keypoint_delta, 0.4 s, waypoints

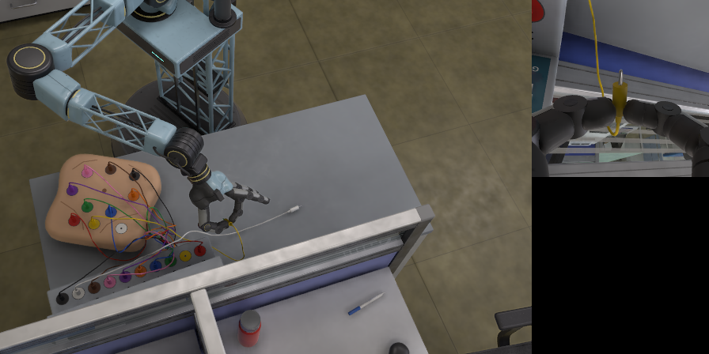R -2 1605 720, 44 81 -38, 74 -9 67, 5, tips 0 -16 158, 30 115 164, 0 12 161, -30 115 165. Base. Camera 1811, 5 88 48, 100 -6 0

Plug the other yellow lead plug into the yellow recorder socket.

R409511436562478538540480541t500503499i500500500m500495497r500500500
